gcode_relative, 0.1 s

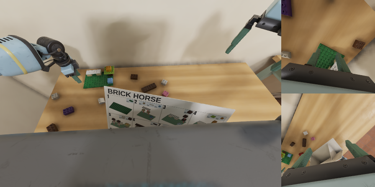R 400 -341 351, 0 0 -100, -65 -76 0, 110. L 587 355 71, 1 -1 -100, 94 35 0, 51. Base. Head -3 60. Camera 182 -5 549, 49 -3 -87, -5 -100 0

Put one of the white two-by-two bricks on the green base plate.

M100 (base) -3.8 8.3 0.8
